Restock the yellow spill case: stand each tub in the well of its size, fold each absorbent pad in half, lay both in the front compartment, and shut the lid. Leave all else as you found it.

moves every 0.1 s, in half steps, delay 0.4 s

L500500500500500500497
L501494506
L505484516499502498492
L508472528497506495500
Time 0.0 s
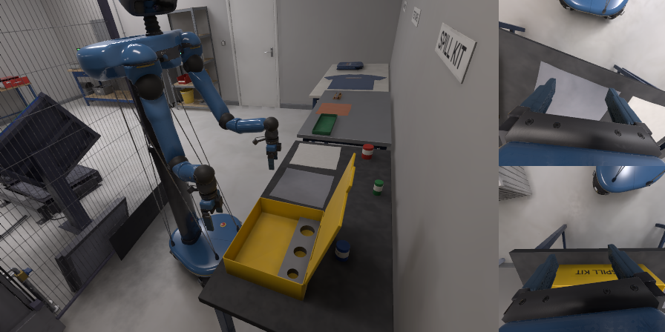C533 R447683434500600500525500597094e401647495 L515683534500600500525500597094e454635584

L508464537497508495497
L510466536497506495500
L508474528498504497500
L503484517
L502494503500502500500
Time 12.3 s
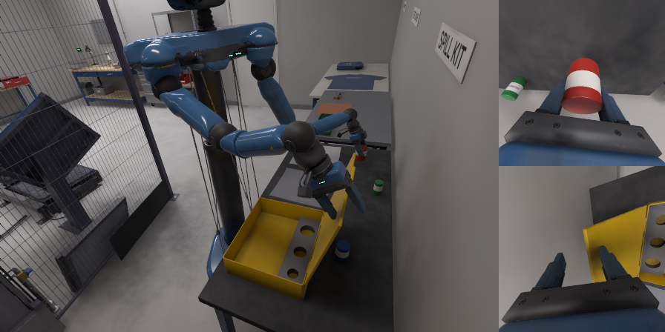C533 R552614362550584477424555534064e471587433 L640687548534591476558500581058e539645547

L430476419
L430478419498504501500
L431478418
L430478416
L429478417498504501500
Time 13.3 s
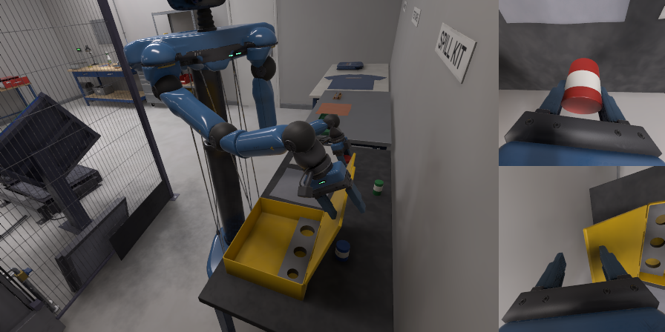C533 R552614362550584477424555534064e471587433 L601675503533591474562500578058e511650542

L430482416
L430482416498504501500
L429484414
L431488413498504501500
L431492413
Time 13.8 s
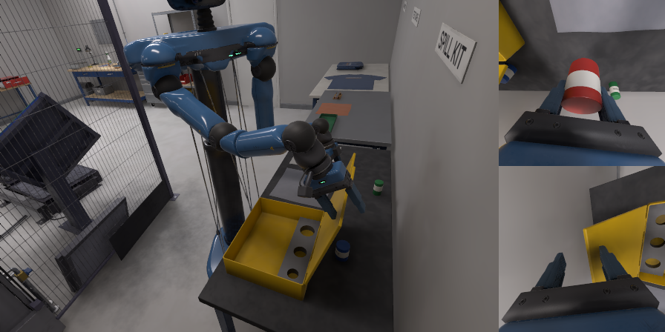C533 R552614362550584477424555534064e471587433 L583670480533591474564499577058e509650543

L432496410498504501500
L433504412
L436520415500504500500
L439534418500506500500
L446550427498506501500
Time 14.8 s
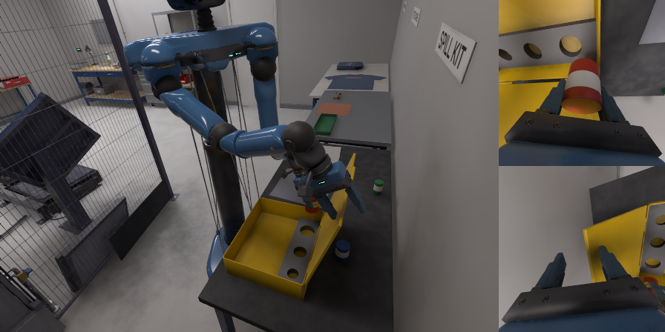C533 R552614362550584477424555534064e471587433 L548676435531591471569499573058e514648525

L500526496
L501512497
hold
hold
hold
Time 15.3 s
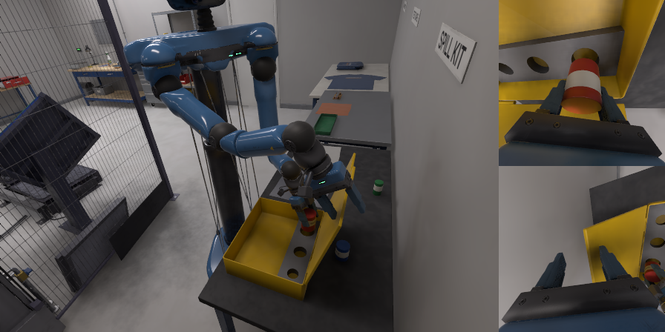C533 R552614362550584477424555534064e471587433 L545690429531591471570500572058e514648524

hold
L498500501
L498504504
L497506507
L494506506
L496508505
L499510503
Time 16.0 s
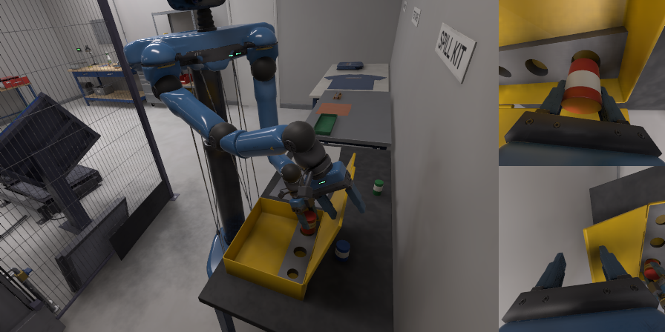C533 R552614362550584477424555534064e471587433 L545691428531591471570500572058e514648524

L498510501
L498510501
L498510501
L498510501
L498508501
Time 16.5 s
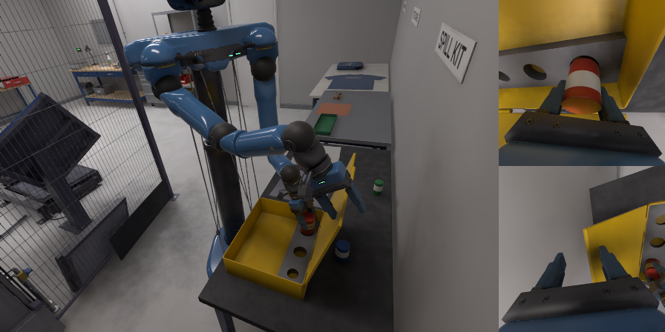C533 R552614362550584477424555534064e471587433 L544694430531591471570500572058e513648525

L500508500
L500510500
L500510500
L499510503
L499510503
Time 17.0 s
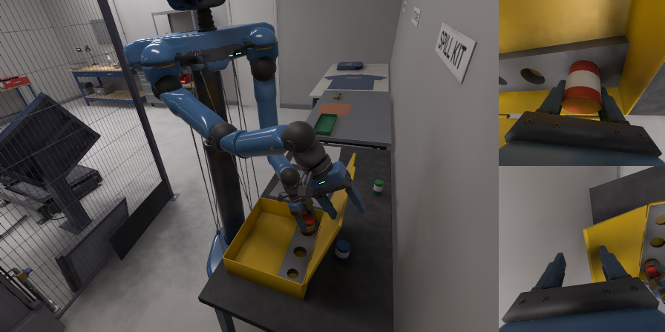C533 R552614362550584477424555534064e471587433 L544697430531591471570500572058e513648526

L500508500
L500508500
L500508500
hold
L500498500
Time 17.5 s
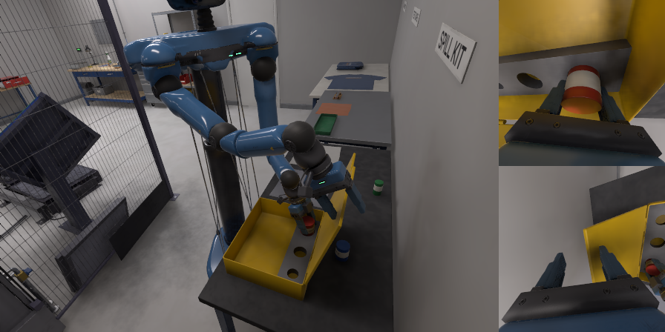C533 R552614362550584477424555534064e471587433 L544701430531591471570500572058e513648526

L498498501
hold
hold
hold
hold
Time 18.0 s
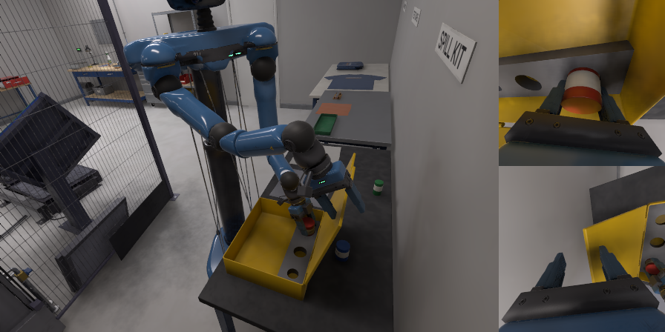C533 R552614362550584477424555534064e471587433 L544701430531591471570500572058e513648526

L500500500500500500516
hold
hold
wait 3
R498502501 L500496500
R495518503 L500478500
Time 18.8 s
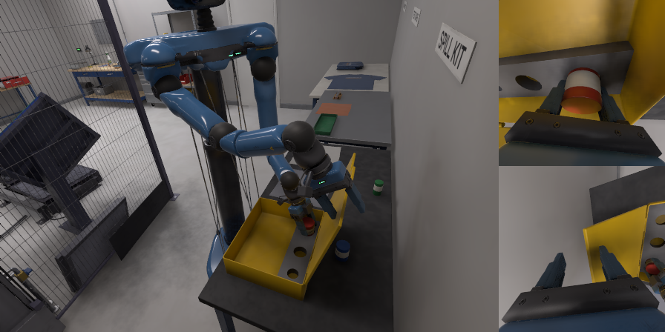C533 R552614362550584477424555534064e471587433 L544701430531591471570500572063e513648526

R491536505 L498452501498500501500
R487544506 L497426507
R489540505 L499410517500500500497
R493524504 L519418540499500498500
L546438561498500497495
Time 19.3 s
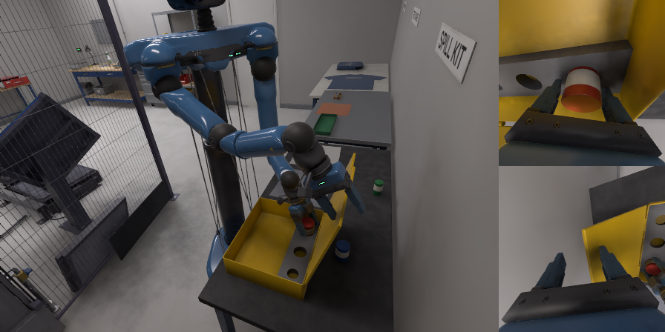C533 R551617363550584477424555534064e470591433 L544698430530591471570500572074e513648526

L564460574498500497500
R501498502 L573476577498500497496
L579488576498500497500
L581494572498500497500
L583498567497500495500
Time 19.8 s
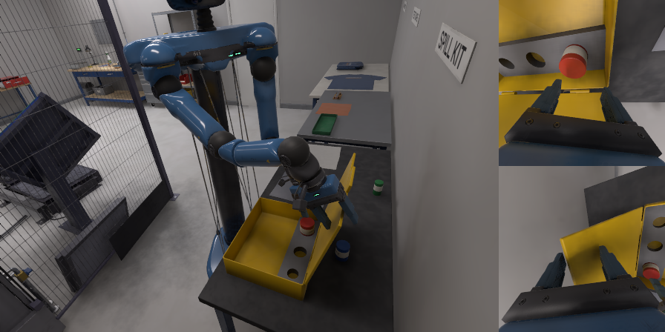C533 R549624363550584477424555534064e469595434 L550678439531590468570501571069e513649533

L584502566497500495496
L588504564498500497500
L591504562498500497500
L592506559497498495500
L593508556497498495500
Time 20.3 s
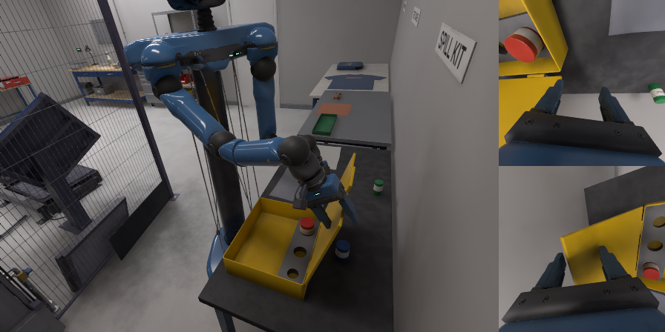C533 R549624364550584477424555534064e469595434 L572676459533588466571501571063e510650543

L593508553497498495500
L593508553
L593508553498500497500
L595510552497500495500
L594512551497498495500
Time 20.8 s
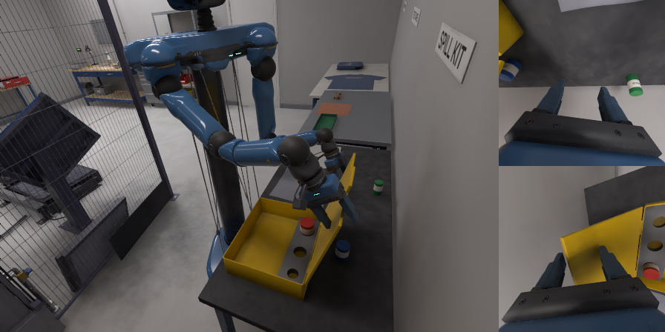C533 R550624364550584477424555534064e469595434 L597677476536586463571501571063e513650541

L589512547498498497500
L579516538498500497500
L569522526
L551526511499498498500
L532526499
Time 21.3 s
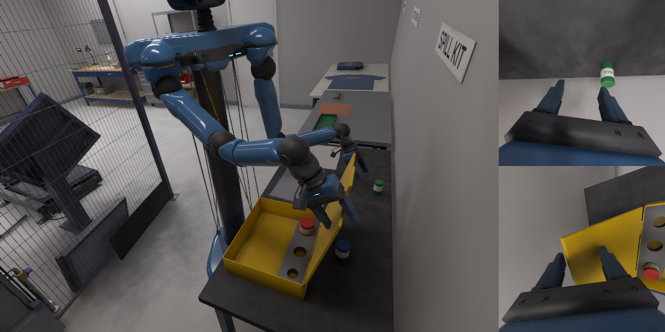C533 R550624364550584477424555534064e469595434 L622680490539583461570501571063e527648537

L516520495
L507508496
hold
hold
hold
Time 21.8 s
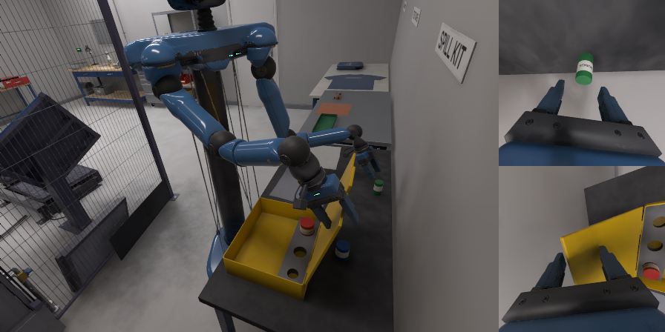C533 R550624364550584477424555534064e469595434 L637687495540582459570501571063e536646536

hold
R500500500 L504518495
L510536489
L516546483
L523548479
L521544480
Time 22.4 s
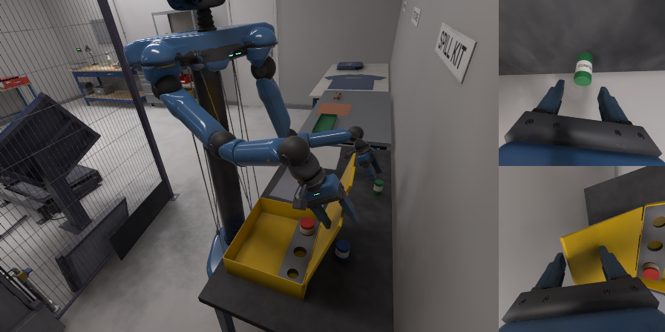C533 R550624364550584477424555534064e469595434 L638688494541582460570501571063e537646536

L516534483
L506518491
hold
hold
L500498500499500498460
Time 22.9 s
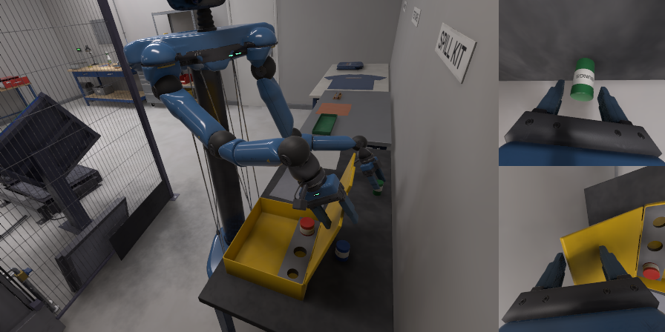C533 R550624363550584477424555534064e469595434 L643700489540582460570501571063e543644533

hold
hold
hold
hold
hold
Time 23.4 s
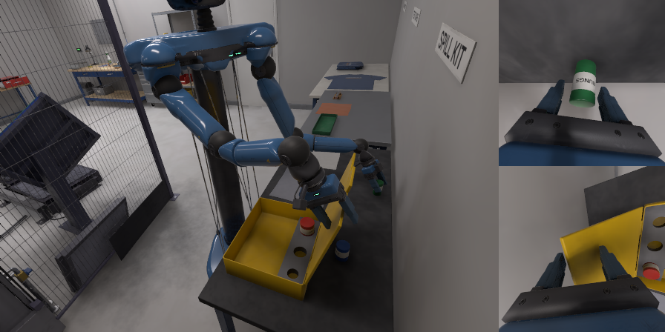C533 R549624364550584477424555534064e469595434 L643702488541582459570500571063e543644533

hold
hold
hold
hold
L486478497
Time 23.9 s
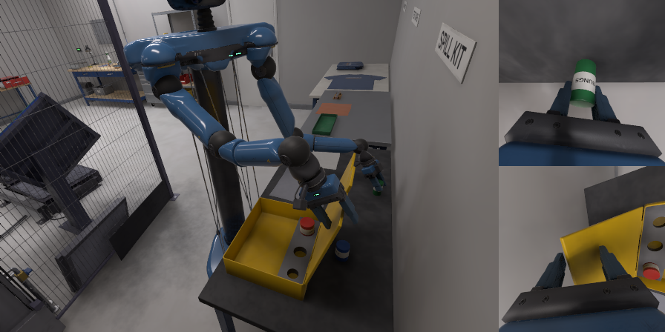C533 R550624364550584477424555534064e469595434 L643702488541582459570500571038e543644533

L470458490
L444452480503502501500
L419452470501504502500
L405456464500504500500
L402462461
L401466460500504500500
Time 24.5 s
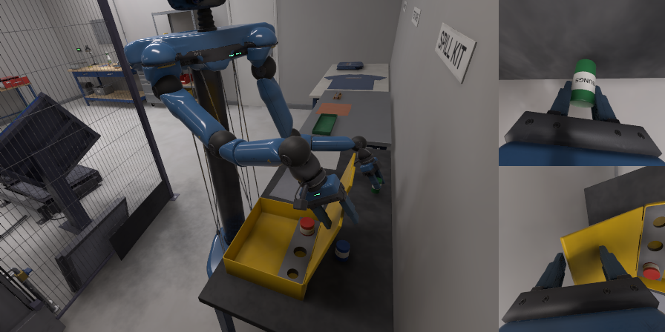C533 R550624364550584477424555534064e469595434 L637695486541582460570500571037e537646534

L401468460
L401470460498504501500
L400470458
L401470457498504501500
L402472454
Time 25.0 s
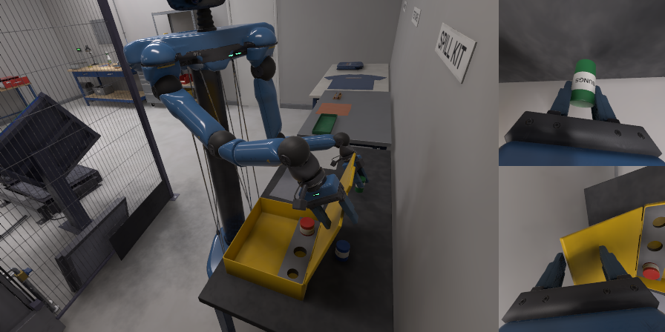C533 R549624363550584477424555534064e469595434 L610684476540582459572499569037e518650538

L403474451500504500500
L403476449501504502500
L405478443499504503500
L407482439498504501500
L411486435500504500500
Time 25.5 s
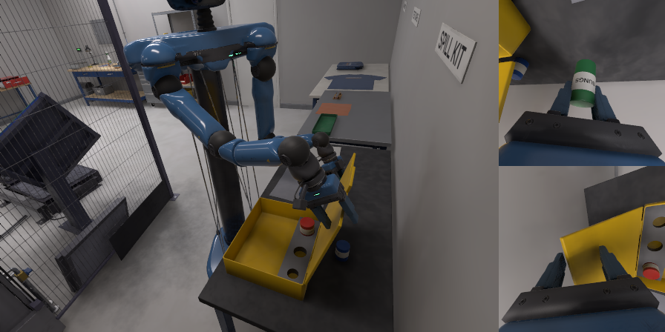C533 R549624364550584477424555534064e469595434 L583676463539582458574499567037e508650545

L414490428500504500500
L419496421501506502500
L426500414
L433504409498504501500
L437508407498504501500
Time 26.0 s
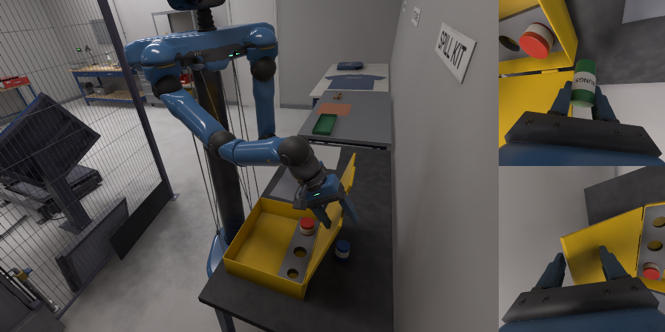C533 R550624364550584477424555534064e469595434 L559672446538582457576499565037e510650542

L441512407498506501500
L446514404
L450516402500504500500
L451518401500504500500
L454522401498504501500
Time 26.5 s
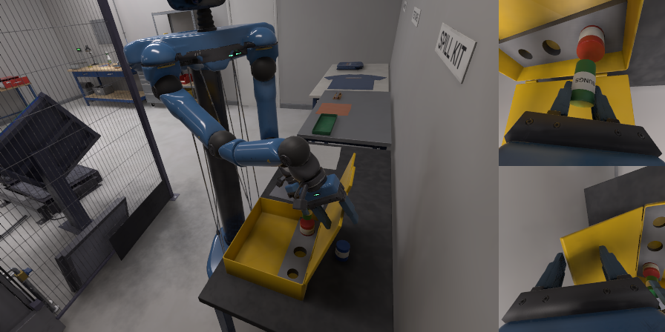C533 R550624363550584477424555534064e469595434 L541674422536582455578500562037e512648524

L458522404498504501500
L465522419500504500500
L472524435500504500500
L479528447
L487530456498502501500
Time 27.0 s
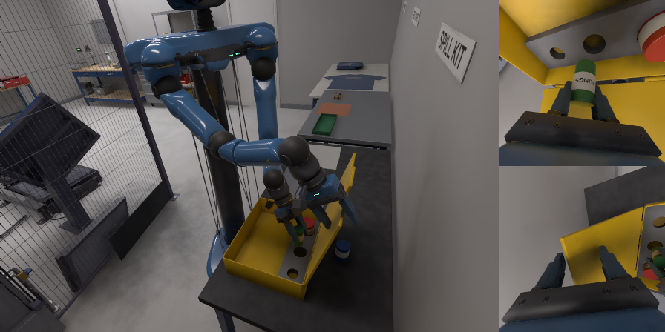C533 R549624363550584477424555534064e469595434 L528679394535582454580500560037e509640501

L493532469
L497532480
L501522490
L501508495
L500502500
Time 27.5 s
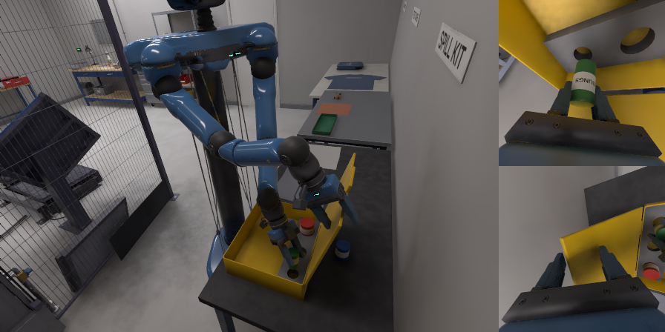C533 R549624363550584477424555534064e469595434 L523687380534582454581500559037e507631487

hold
hold
hold
hold
L499504503
L498508504
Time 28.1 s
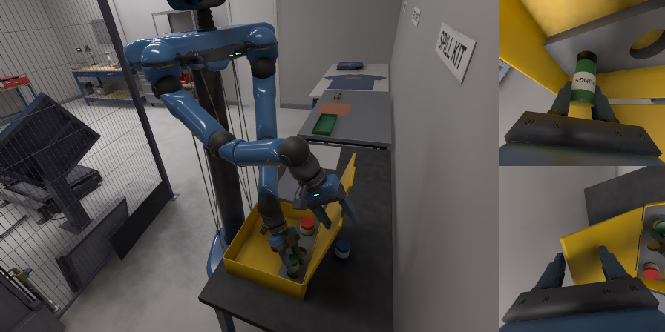C533 R549624364550584477424555534064e469595434 L523690379534582453581500558037e507630485

L498510504
L498510504
L498510504
L498510501
L500510500
L500510500
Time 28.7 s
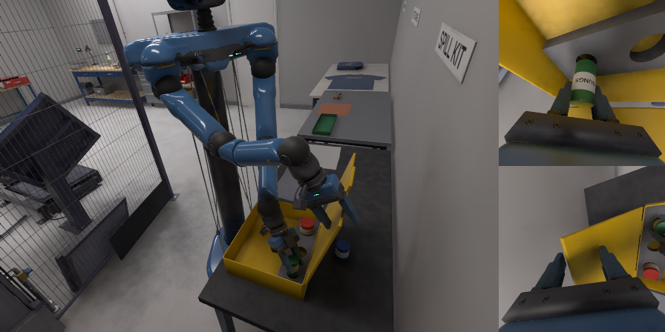C533 R550624363550584477424555534064e469595434 L522692379534582453581500558037e507630485

L498510501
L498510501
L500510500
L500510500
L500510500
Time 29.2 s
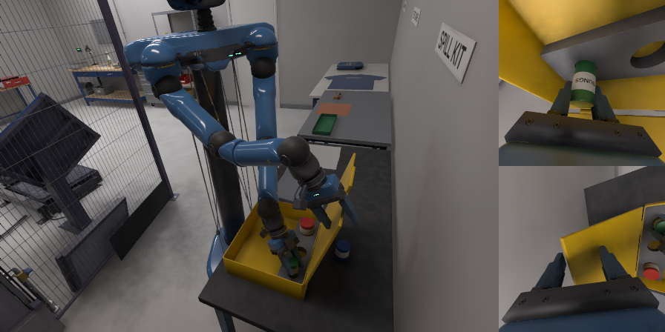C533 R550624363550584477424555534064e469595434 L522696380534582453581500558037e507629485

L499510503
L501510502
L501512502
L500510500
L498508501
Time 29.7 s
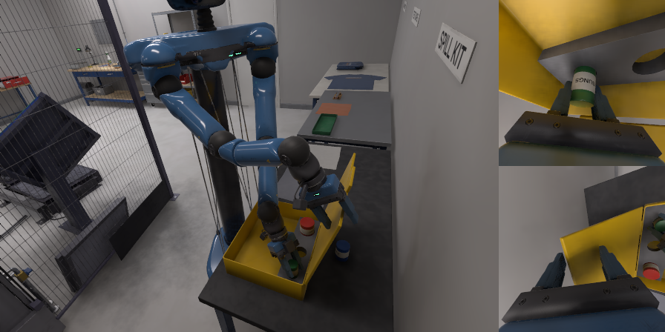C533 R550624363550584477424555534064e469595434 L522699379534582453581500558037e507629484

L498504501
hold
hold
L500500500500500500500
hold
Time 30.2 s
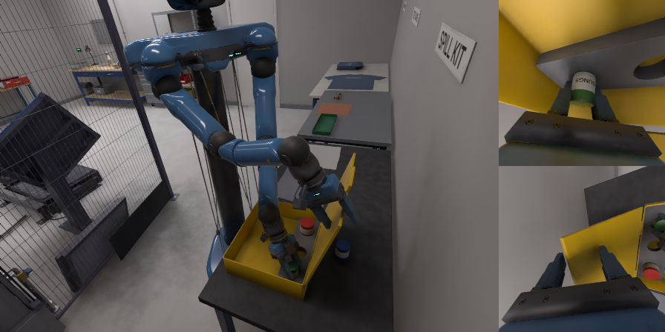C533 R550624364550584477424555534064e469595434 L522701379534582453581500559037e507628483

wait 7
L500500500500500500516
hold
hold
hold
L500498500
hold
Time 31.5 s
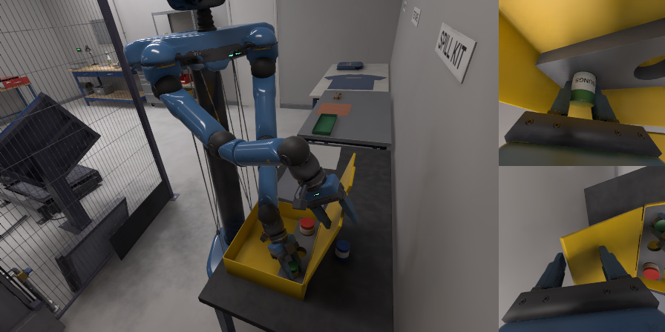C533 R549624364550584477424555534064e469595434 L522701379534582453581500558037e507628483

R499498503500500500486 L498492501
R497494507 L498474504
R496492509 L495452510503502501500
R497494507 L494428518
L499420533499502498500
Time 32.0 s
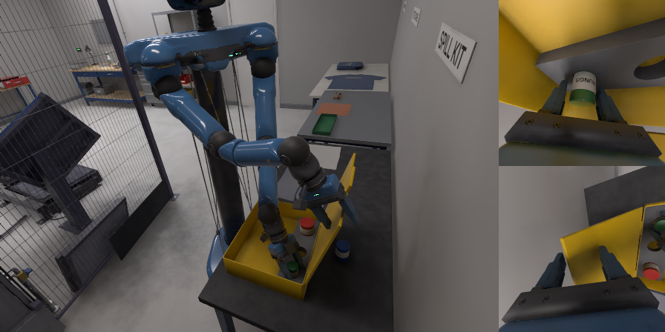C533 R550624363550584477424555534064e469595434 L522701379534582453581500559053e507628483

L512440563496508498500
L522468587496512498504
L530482599496514498500
L532486600496514498507
L534488599496514498500
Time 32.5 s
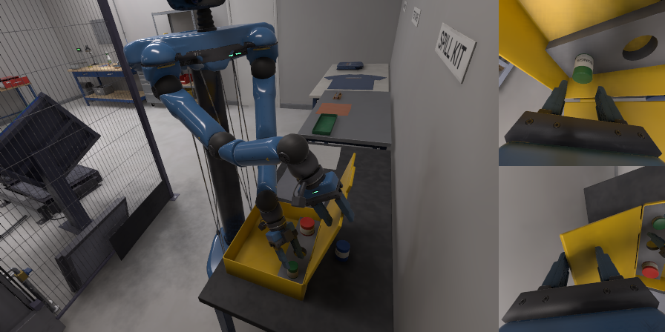C533 R549623365550584477424555534050e468597435 L521685385533581452583500557053e508637496

L536490598496514498500
L538490597496516498500
L541490594496516498505
L544490592496516498500
L550490589496518498503
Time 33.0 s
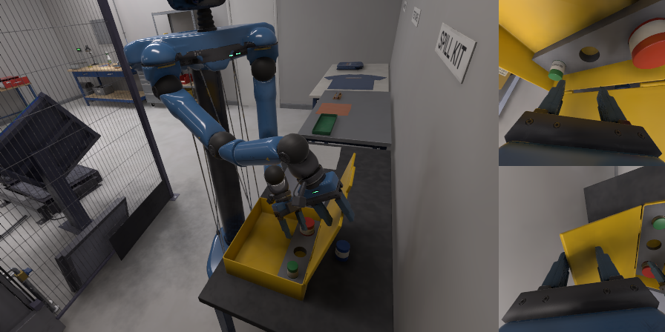C533 R549623365550584477424555534050e468597435 L529680412527579445589501545060e511648526

R498498501 L555490586497520499500
R495498503500500500497 L562492579497520499504
R487496506499500498500 L572494569499522498500
R477492509498500497500 L581496556499524498500
R464488515499500494496 L589498539497526499500
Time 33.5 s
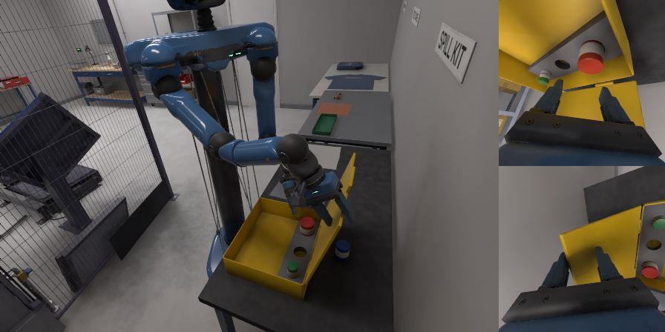C533 R549623365550584477424555534050e468597435 L541677437518577438596501529068e508650550

R453486519497500490491 L596504519497526499500
R441486526495500489500 L597508495499528498500
R431490533495500489495 L591510473499532498500
R425494534494500487500 L570514446497532499500
R425498534494498487497 L544516422497530499500
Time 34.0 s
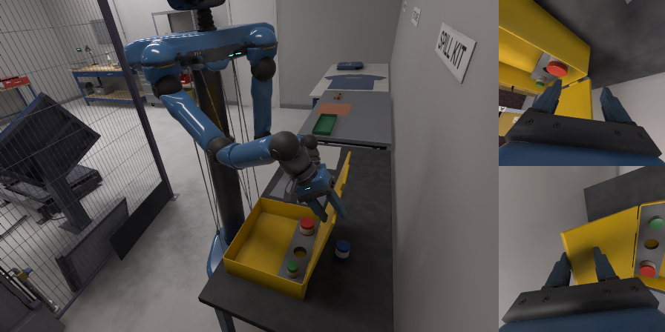C533 R543620368553581476426558534038e463607438 L563675453503575434600501506072e507650545

R430502531495498489500 L513516406497528499500
R439506527497500490500 L488516400497524499500
R449508524497500490500 L476518402497520499500
R456510520496500493500 L470518408497518499500
R467508515497500495500 L471522422498514501500
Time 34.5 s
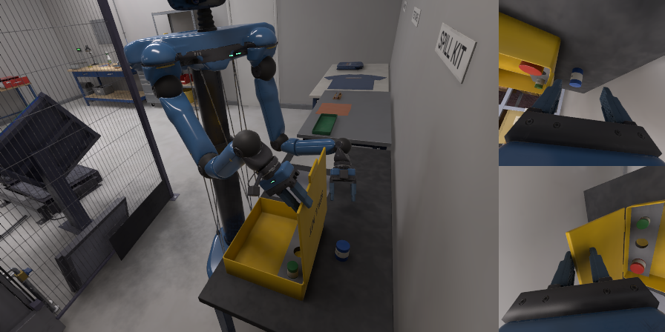C533 R523618376562573472433568530030e449625445 L582679440484573433597500477072e530646526

R478506511500498496497 L475524436498508501500
R490504506 L478524452500504500500
R495500503 L483520468500502500500
R497500502 L490512483
L496504493
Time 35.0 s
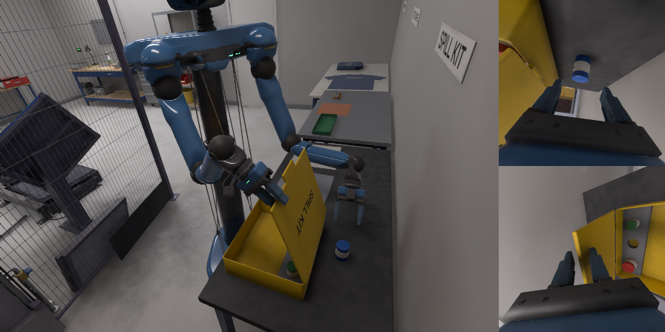C533 R511621382567567469439574528030e440633452 L576685415471571435592501460072e539640511

R498500501
hold
hold
hold
hold
